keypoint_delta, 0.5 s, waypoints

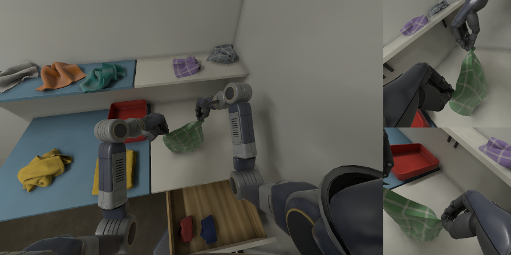R 40 500 439, -16 98 -9, -53 -1 85, 0, tips 13 45 122, 20 55 125, 3 56 125, -13 50 122, -28 53 110. L -114 500 361, 27 96 10, -35 20 -91, 0, tips 13 -47 121, 22 -49 125, 4 -47 125, -13 -47 122, -28 -49 109. Base. Head -10 52. Camera 1490, 0 79 61, 100 0 0

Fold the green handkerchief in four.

R519471517484497502491497506t508531481i499480490m501489495r500500500l500499500 L498468546504500487494504499t507470481i497523487m501511493r500500500l500500500 B500500500
